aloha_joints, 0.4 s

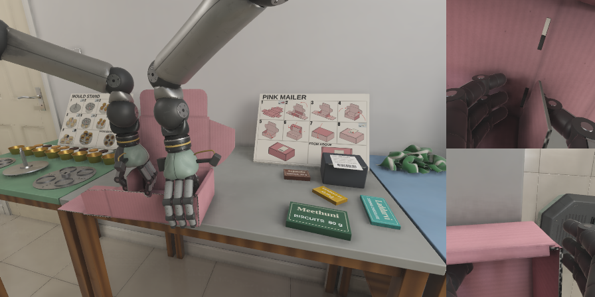R joints 88 18 -118 94 -71 -3 -24, 472 -130 818, -6 -16 -99, -98 -17 8, 101, tips 0 -60 145, 23 58 147, 0 58 147, -23 58 146. L joints 79 18 -107 82 -67 -10 81, 535 79 801, 4 -1 -100, -30 95 -2, 29, tips 0 23 145, 23 -26 147, 0 -23 146, -23 -23 147. Torso joints 775. Base. Camera 55 -365 1121, 90 32 -31, 33 -94 -2
[1.381, 0.310, -1.862, 1.426, -1.175, -0.166, 1.420, 0.23, 0.000, 0.023, 0.145, 0.023, -0.026, 0.147, 0.000, -0.023, 0.146, -0.023, -0.023, 0.147, 1.535, 0.309, -2.068, 1.633, -1.231, -0.048, -0.419, 0.80, 0.000, -0.060, 0.145, 0.023, 0.058, 0.147, 0.000, 0.058, 0.147, -0.023, 0.058, 0.146, 0.775, 0.000, 0.000, 0.000]

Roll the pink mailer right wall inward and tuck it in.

[1.359, 0.303, -1.881, 1.412, -1.151, -0.196, 1.417, 0.11, 0.000, 0.018, 0.144, 0.023, -0.021, 0.148, 0.000, -0.023, 0.147, -0.023, -0.023, 0.147, 1.549, 0.330, -2.062, 1.648, -1.245, -0.048, -0.400, 0.78, 0.000, -0.058, 0.145, 0.023, 0.058, 0.147, 0.000, 0.058, 0.147, -0.023, 0.058, 0.146, 0.774, 0.000, 0.000, -0.001]
